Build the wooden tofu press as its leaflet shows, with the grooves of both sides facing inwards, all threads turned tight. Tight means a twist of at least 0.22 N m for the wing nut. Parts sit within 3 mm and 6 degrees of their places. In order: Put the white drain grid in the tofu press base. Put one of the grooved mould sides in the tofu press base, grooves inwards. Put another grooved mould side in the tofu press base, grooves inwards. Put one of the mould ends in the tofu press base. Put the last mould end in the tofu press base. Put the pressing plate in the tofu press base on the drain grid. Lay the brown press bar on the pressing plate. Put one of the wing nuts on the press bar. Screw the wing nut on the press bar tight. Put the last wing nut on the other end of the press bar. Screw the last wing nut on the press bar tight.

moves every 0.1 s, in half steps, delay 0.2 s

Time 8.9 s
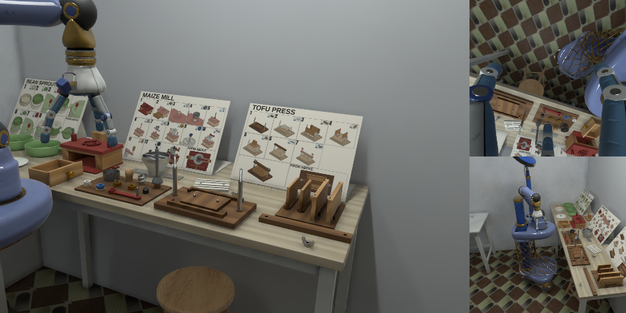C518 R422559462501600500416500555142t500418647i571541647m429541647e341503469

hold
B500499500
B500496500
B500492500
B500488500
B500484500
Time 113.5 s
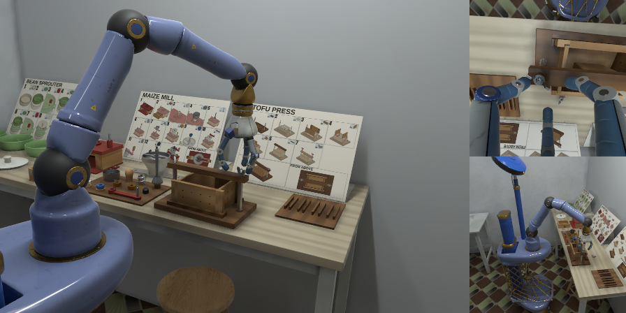C518 R510592522501600501434500575053t500466647i530517647m471517647e442504483

R503500490500480500500t500504498i495497498m505497498
R501500492500482500500t500514494i482490492m518490492
R501500494500486500500t500503500i497498500m503498500
R501500494500490500500t500506499i493496498m507496498
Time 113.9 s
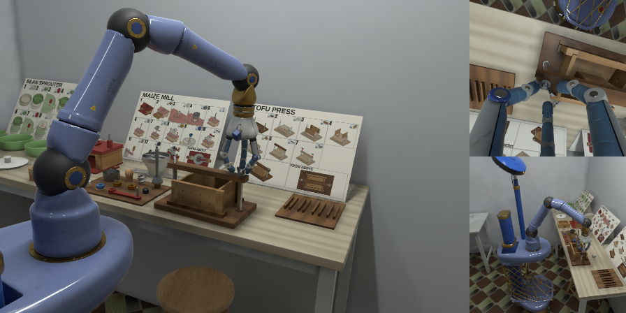C518 R510593519501600501424500564026t500479645i518510644m482510644e443504481

R502500496500492500500t500513494i484491490m516491490
Rt500517491i479488486m521488486
R500500498500498500500t500510496i486492492m511494494
R500500500500506500500t500507497i489492494m502500500
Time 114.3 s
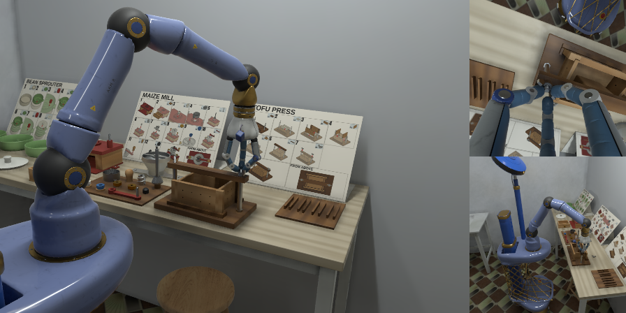C518 R510593518501600501420500560006t500486643i511508643m495503639e443504481

R504500500500544500500t500505498i492493495m498503503
R506502499500586500500t500503499i495495497m496504504
R508502497500606500500t500501500i497496498m494505505
R508502495500610500500t500498500i500498499m492506505
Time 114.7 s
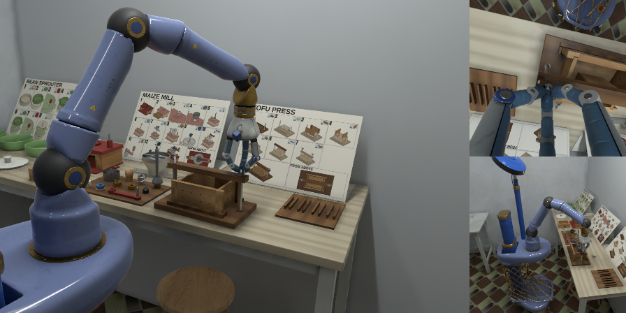C518 R511592518501600501441500581004t500487643i511508644m497500638e442504482

R507502493500612500500t500496501i502499500m492505504e492506523
R505502491500612502500t500496502i502501501m493504503e490508523
R503500490500612502500t500498502i500500501m497502502
R501502490500612500500t500501501i496498499m502499500
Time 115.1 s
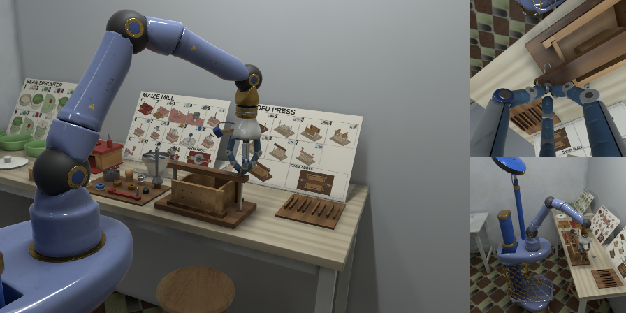C518 R512593517501600501517499598014t500486643i514508644m488506644e441505486

R499502490500612500500t500502500i494497498
R497502490500610500500t500500501i496498499m501499500
R497502490500610500500t500499501i498499500m499501501
R495500492500610500500t500498501i499499500m497502501e484506524
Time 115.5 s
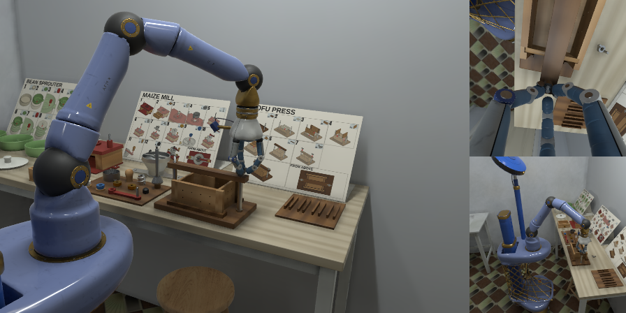C518 R512593515501600501583498556012t500486644i514508645m490506644e438506489

R493502493500610502500t500497501m497502501e482508526
R491502495500610502500i499500500
R492502497500600500500m498501501
R492500499500588500500
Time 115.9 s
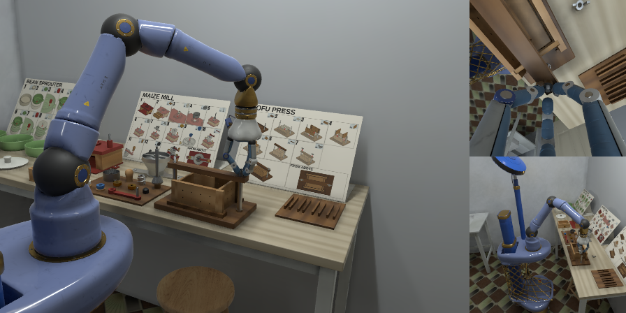C518 R511593514501600501598499479017t500485645i518508646m487508645e435507493

R494502501500576500500t500498501i497501499
R494502503500566500500
R496500502498556500500t500498501
R498500504500550502500
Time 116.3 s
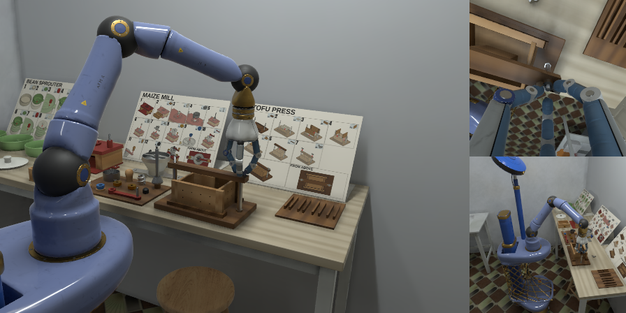C518 R509593513501600501575500434020t500485645i521507647m486508646e433508496

R498500504500546500500e492512519
R500500504500542500500
R501502506500536500500t500497501i492503499m499501500
R503502506500532500500
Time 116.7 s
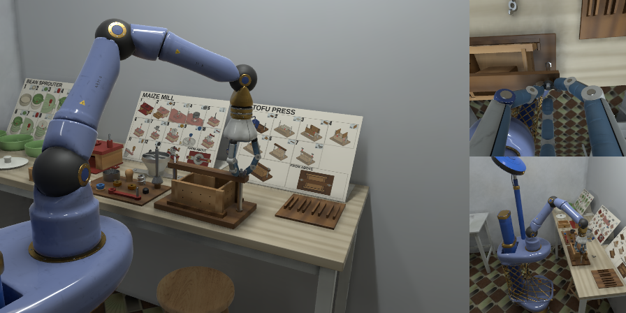C518 R508593514501600501545500411022t500486645i525506647m486508646e430510499

R504500504500528500500
R506500503500522500500
R506500503502518500500
R506502503502514500500
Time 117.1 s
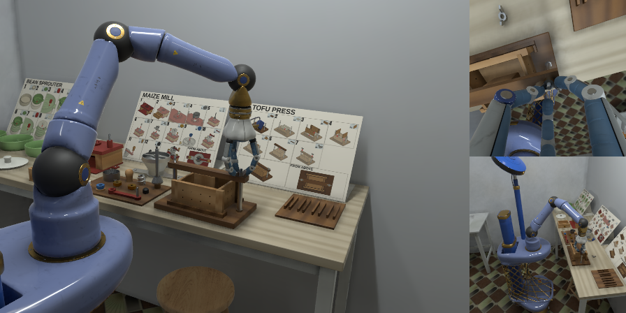C518 R507593514501600500527500404023t500486645i526505647m485509646e429511501

hold
hold
R510500499500462500500i490502498
R514494499498430500500t500493502i491503499m498501501
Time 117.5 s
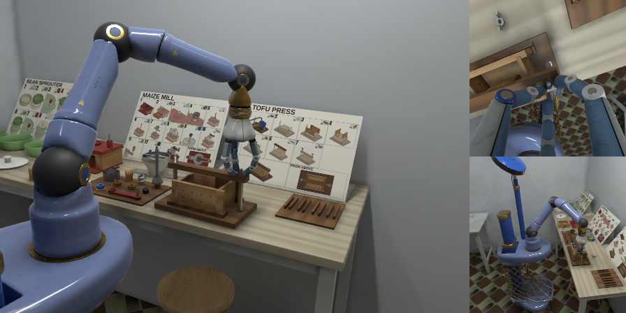C518 R507593514501600501523501403024t500487644i528505648m485509646e429511501

R510478499498444502500t500489502i497505499m494503501
R505462508500476500500t500488502i502505500m492505501
R501456530500492500500t500490501i503506499m493504500
R501460554500496500500
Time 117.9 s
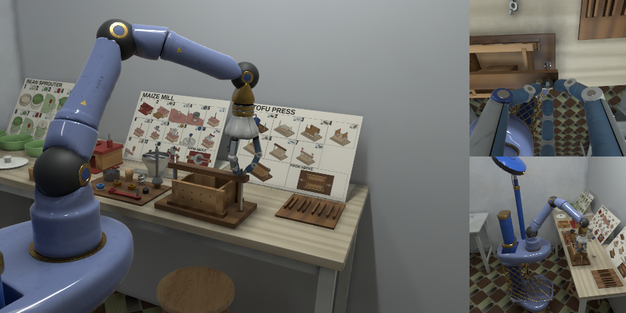C518 R509589514501600500554500416031t500477646i522510647m480512647e431509498

R500478588500494500500t500498500i501503500
R498500613502492500500e513542549
R499530619502492500500
R498556613502492500500
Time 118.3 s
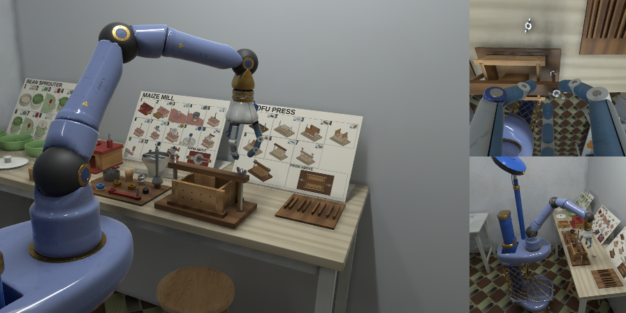C518 R509583531501600500558499418041t500471647i525514647m476514646e432514504

R499584597502494500500
R499602578502496500500
R501610552502496500500
R501608530
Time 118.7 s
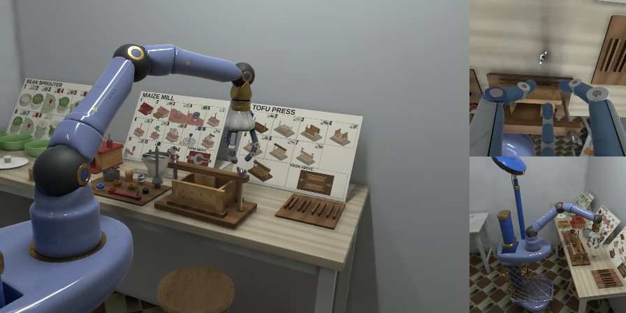C518 R509599552501600500561499421041t500471647i525514647m476514646e437527514

R499588514
R500562504
R500530498
R500510498502500498500
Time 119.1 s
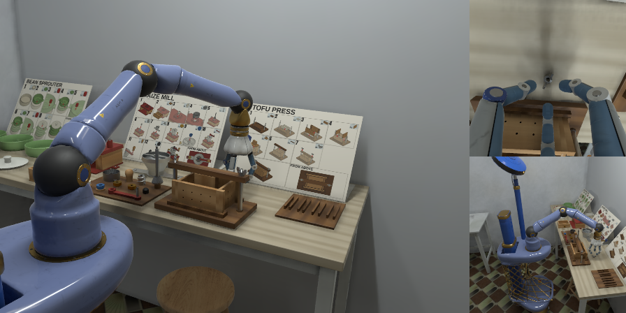C518 R509617556500600500562500422041t500471647i525514647m476514646e439535519

hold
hold
R504514502500498500500t500503500i497499500m502499500e503514508
R506528503t500504499i495497499m504497499
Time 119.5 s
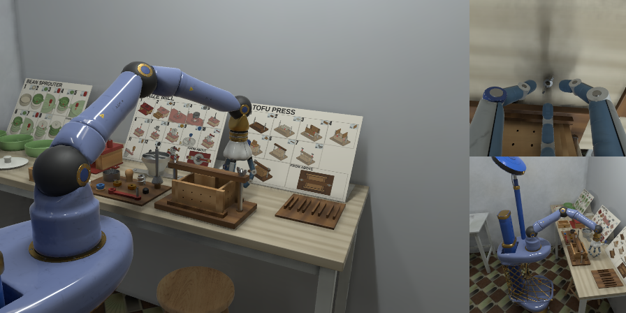C518 R509619556501600501562500422041t500471647i525514647m476514646e439535519

R504534504500498500500t500515494i482490492m517490492
R502530500t500501500i499499500m501499500
R500524498t500510497i488493495m512493495
R500518500500500500500t500495503i507504504m493504504
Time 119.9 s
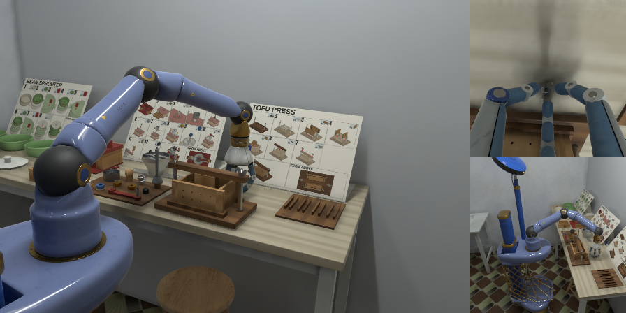C518 R510625557501600500563500422018t500481644i514508643m486508643e440539521

Rt500496502
R500504500t500493502m491505504
Rm496502501
Rt500496501i504502501
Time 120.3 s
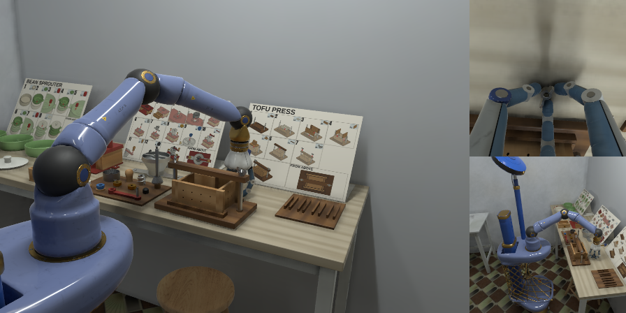C518 R510627557501600501563500423027t500478646i518511646m481511646e440540521

Rt500501501i499500501m501500501
Rt500503501i497498501m503498501
Rt500504501
Rt500506500i495497500m504497500
Rt500506500i495497500m505497500
Rt500506500i495497500m505497500
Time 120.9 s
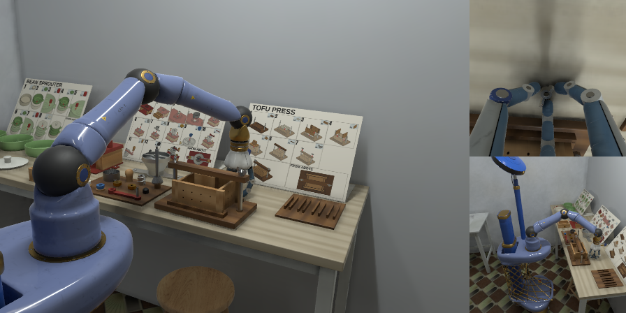C518 R510627557501600501563500423024t500479647i517510647m482510647e440539521

R500504498t500506500i495497500m505497500
Rt500501499i499499499m505497499
Rt500503499i498498499m502499499
Rt500506497i493496497m506496497
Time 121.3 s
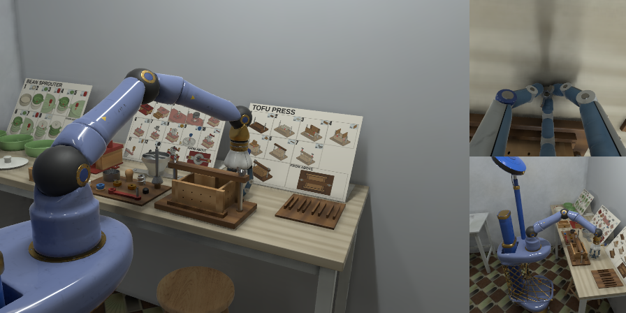C518 R510627557501600501563500423015t500484648i513508648m487508648e440539521

Rt500510496i489494495m509495495
Rt500512495i488493493m512493493
R500500500t500511495
R500482498
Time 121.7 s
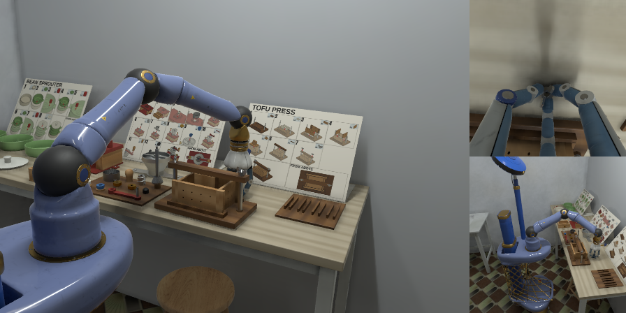C518 R509627557501600501563500423013t500485647i511507647m487508647e440539521

R500458498500496500500
R490430497500480500500
R479414494498462500500
R469412491498444500500
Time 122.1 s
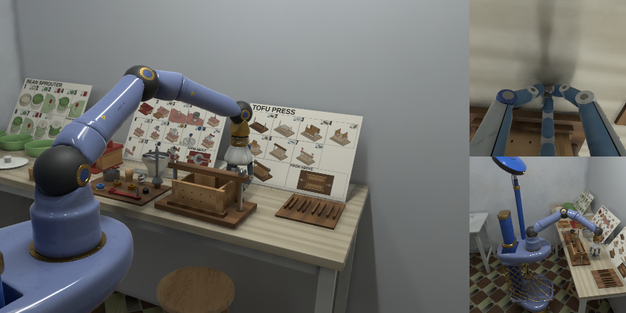C518 R509619556501600501567500426013t500485647i511507647m488508646e439535519

R461424490500430500500
R457436488500422500500e469448469
R455446488498418500500e471452469
R457454488498418500500e475454466
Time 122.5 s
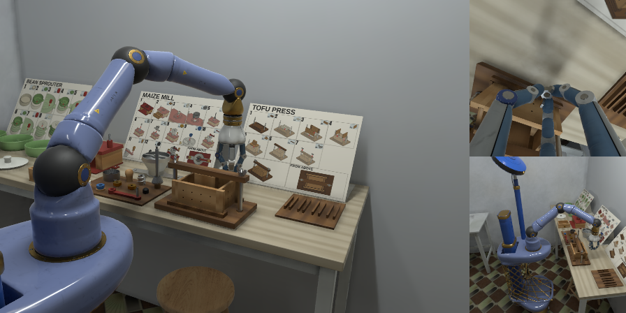C518 R501603554502600501594499465013t500485647i511507646m488508646e432523512

R457458488498418502500e478456462
R455462486498420502500i490492494m511492494e480460462
R455466486498420502500e480462460
R455470486500420500500
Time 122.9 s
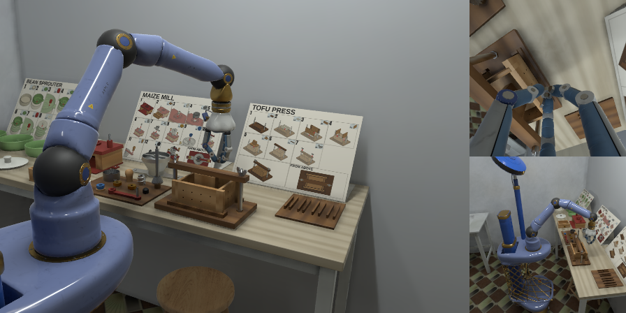C518 R492594551501600501597498523013t500485647i511507646m488507646e427513504

R457472488500420500500
R457474488498420500500
R457478488498420500500
R457480486498420502500
